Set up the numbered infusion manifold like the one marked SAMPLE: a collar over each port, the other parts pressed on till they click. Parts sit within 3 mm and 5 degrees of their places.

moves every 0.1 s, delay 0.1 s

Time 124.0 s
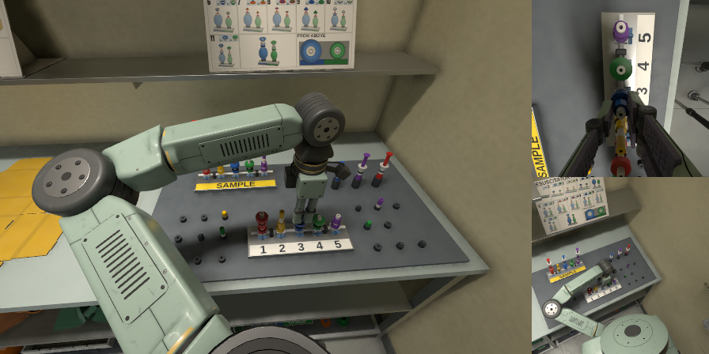C543 R518607337500600500507500400024e433560310

hold
hold
R500493500
R500481500
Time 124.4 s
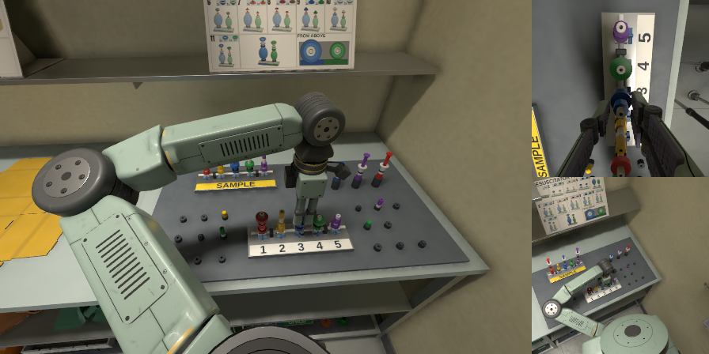C543 R518606337500600500507500400027e433560310

R496473500500500500494
R488470500
R474476500e486486477
R459486499e476488463
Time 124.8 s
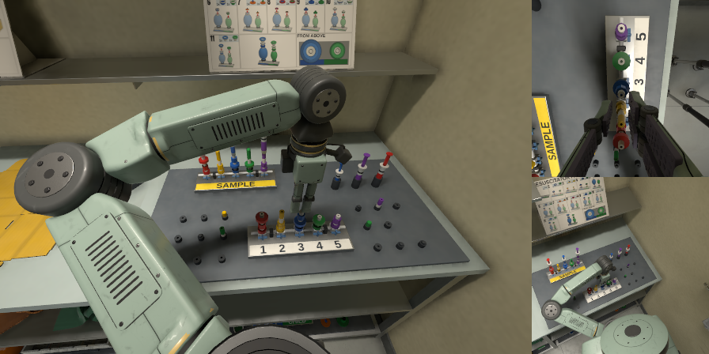C543 R512595337500600500507500400021e430554304

R449495499e471498458
R446503500e472499453
R446508500e475504454
R446510499e479504455
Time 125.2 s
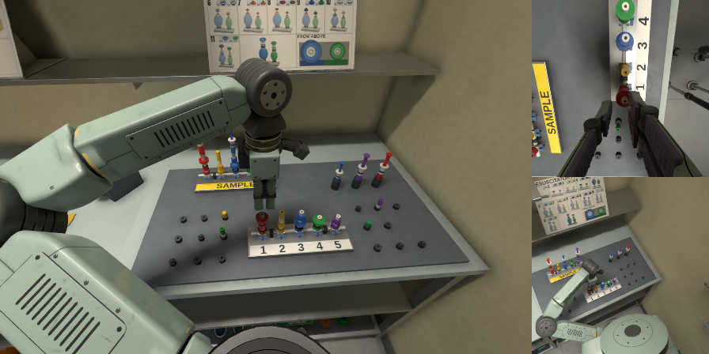C543 R487596337501600500507500400021e418554285

R450517499e484503458
R455527500e486511465
R466534500
R480535500
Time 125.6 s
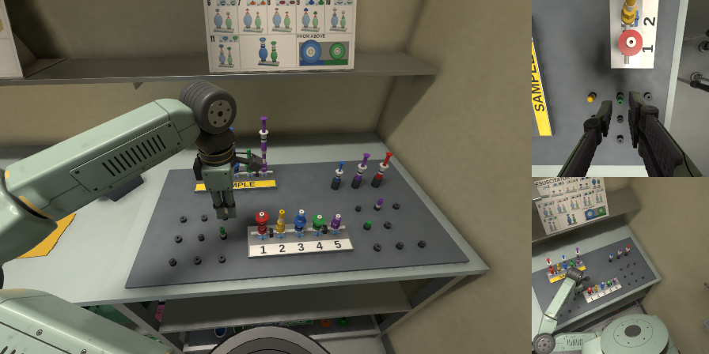C543 R470606337501600500507500400021e411560270

R491529500
R497520500
R499512500
R500506500
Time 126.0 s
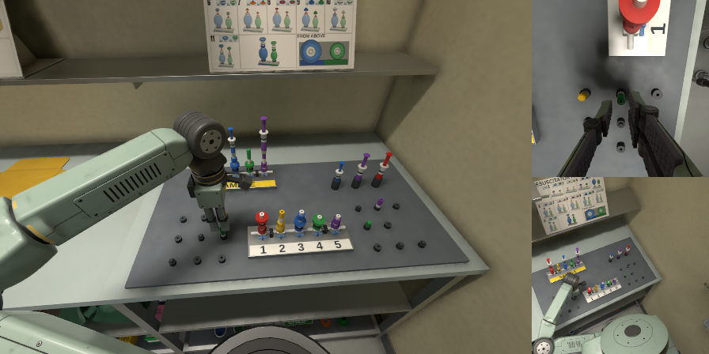C543 R468615337500600500507500400021e410565268

hold
R500501500
hold
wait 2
R500510500
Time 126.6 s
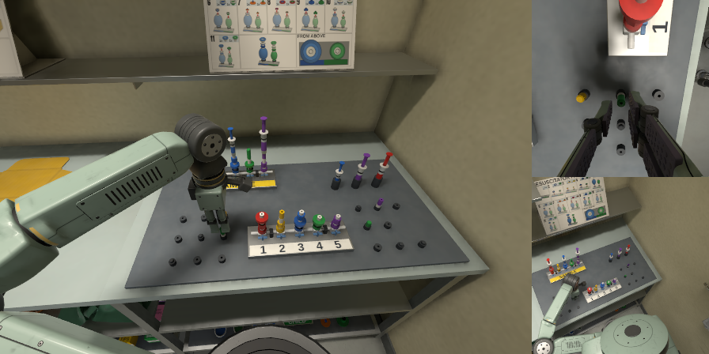C543 R468616337500600500507500400021e410565268

R500519500500500500496
R501518500
R501512500
R500506500
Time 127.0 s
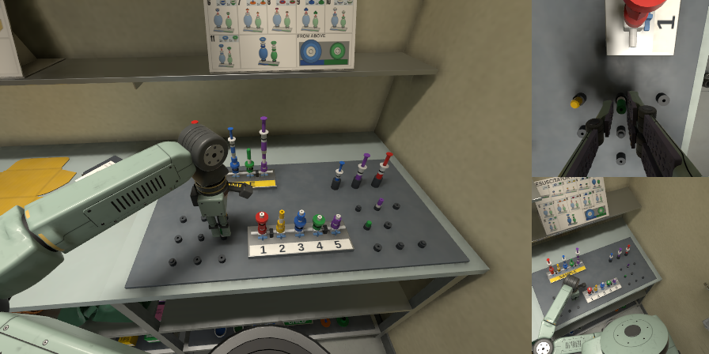C543 R468623337500600500507500400017e409568268

hold
hold
R500500500500500500482
hold
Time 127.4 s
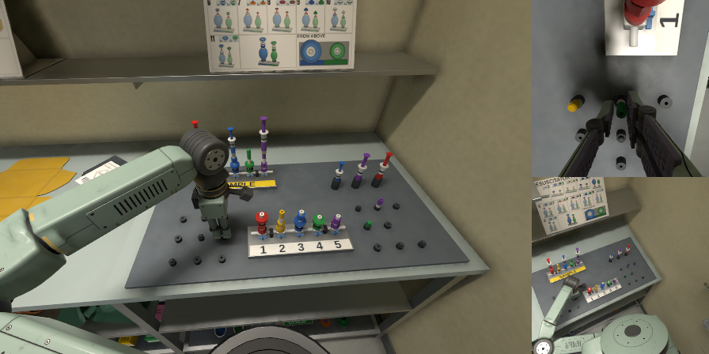C543 R468624337500600500507500400015e409569268

hold
hold
hold
hold
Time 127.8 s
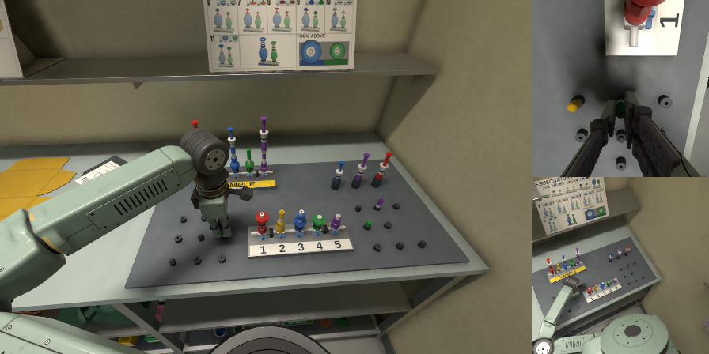C543 R468624337500600500507500400010e409569268

hold
hold
R500498500
R500490500
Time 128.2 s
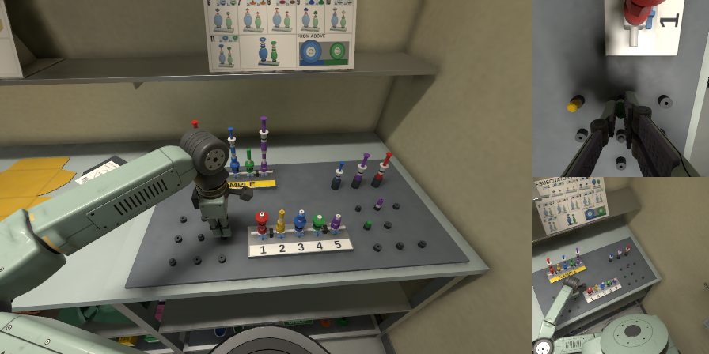C543 R468623337500600500507500400009e409569268

R501480500
R503469501
R508461504
R520460510
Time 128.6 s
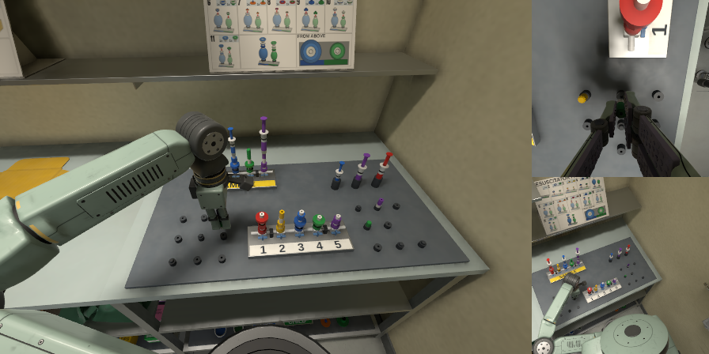C543 R471608338500600501507501400009e411562270

R533464515
R542476519
R548485520
R550490516
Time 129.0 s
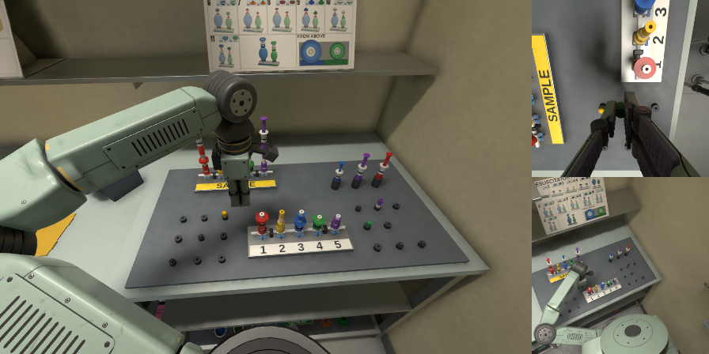C543 R487599345500600500507500400009e420552286

R552491510
R554491501
R553491493
R551492486e525499531
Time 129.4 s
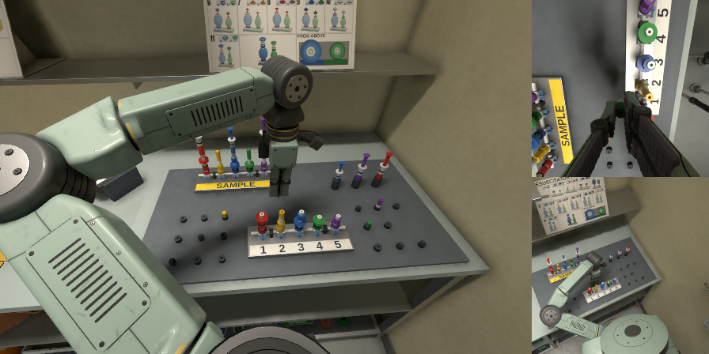C543 R510595346499600500507500400009e432545301

R549495481e526503531
R540502483
R533507486
R519510492
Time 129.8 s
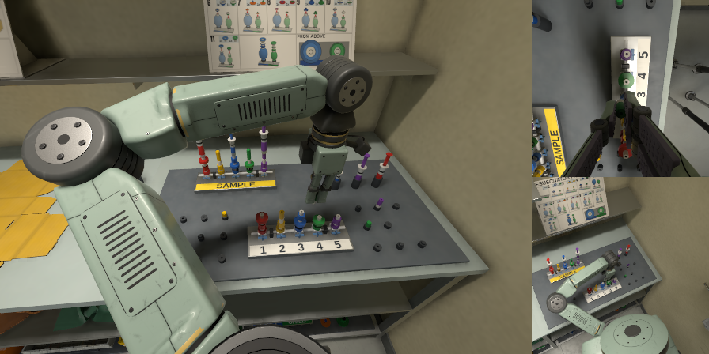C543 R528595338499600500507500400009e443545312

R508511497
R502508500
R500504500
R500502500
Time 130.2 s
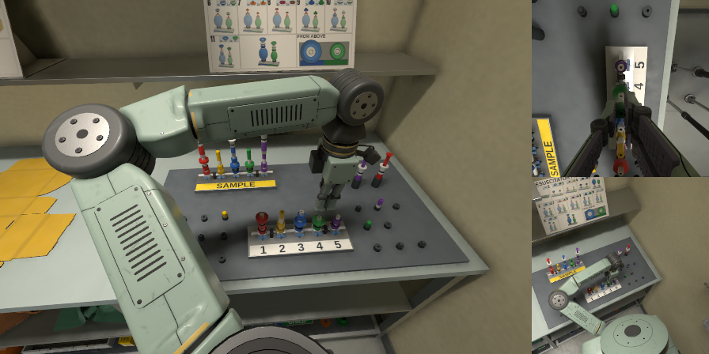C543 R530599338500600500507500400009e444546313

hold
hold
hold
R499506500
R499511499
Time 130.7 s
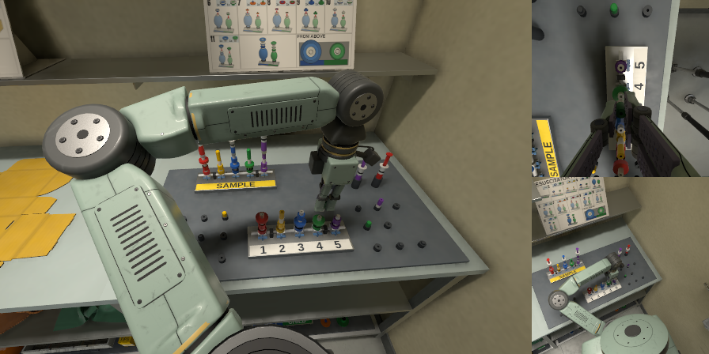C543 R530599338500600500507500400009e443546313

R500511500
R500508500
R500506500
R500506500
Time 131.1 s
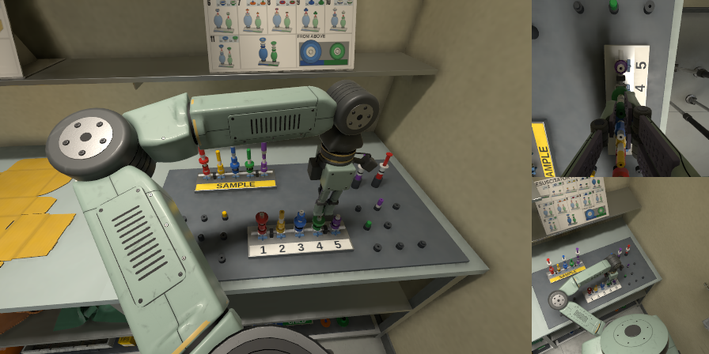C543 R530603337500600500507500400009e443548314

R500509500
R500512500
R500515500
R500518500
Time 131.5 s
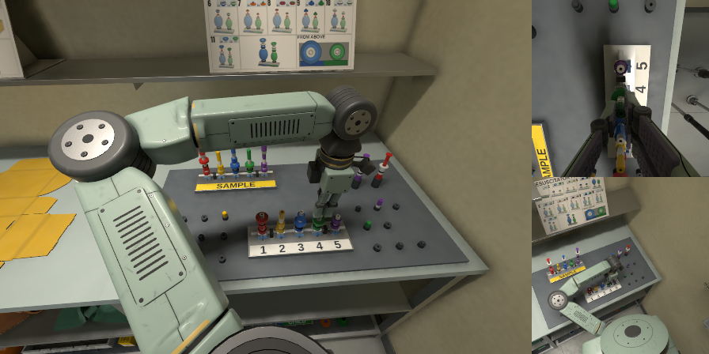C543 R530606338500600501507501400009e443549315

hold
hold
R500507500
R499501500
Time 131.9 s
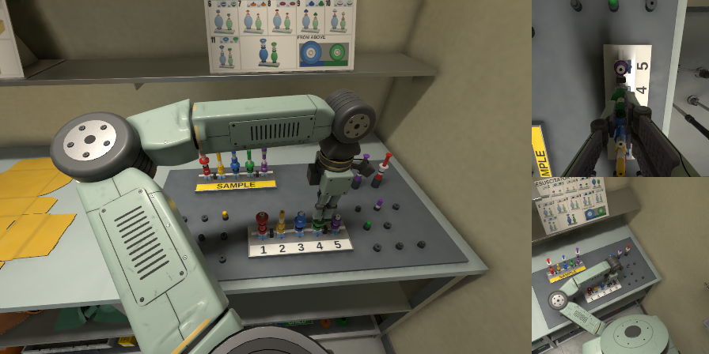C543 R530606338500600501507501400009e443549314

R500499500
hold
hold
R500499500500500500511
hold
